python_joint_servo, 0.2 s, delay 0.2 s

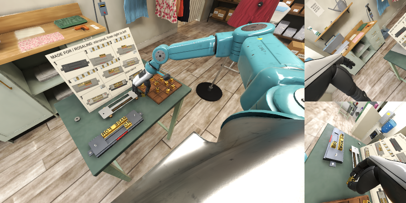R joints 92 63 -104 102 102 -43 -32, 472 -257 68, -3 -5 -100, 46 88 -6, 14, tips 16 32 124, 23 61 125, 6 60 125. L joints 104 56 -51 94 75 -105 30, 504 353 420, 0 0 -100, -100 0 0, 96, tips 15 12 123, 21 -106 124, 4 -106 125. Torso joints 330. Base. Head -38 52. Camera 120 -46 519, 49 -38 -79, -61 -79 0
right.servo_j([1.610, 1.098, -1.812, 1.780, 1.787, -0.752, -0.559])
right.gripper.move(0.014)
right.move_thumb(0.016, 0.032, 0.124)
right.move_index(0.023, 0.061, 0.125)
right.move_middle(0.006, 0.060, 0.125)
left.servo_j([1.820, 0.982, -0.883, 1.637, 1.306, -1.835, 0.525])
left.gripper.move(0.096)
left.move_thumb(0.015, 0.012, 0.123)
left.move_index(0.021, -0.106, 0.124)
left.move_middle(0.004, -0.106, 0.125)
torso.move(0.330)
base.move(0.000, 0.000, 0.000)
head.move(-0.660, 0.906)

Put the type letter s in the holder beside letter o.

right.servo_j([1.584, 0.899, -1.760, 1.679, 2.017, -1.034, -1.166])
right.gripper.move(0.000)
right.move_thumb(0.016, 0.041, 0.121)
right.move_index(0.023, 0.056, 0.124)
right.move_middle(0.006, 0.056, 0.123)
head.move(-0.658, 0.905)
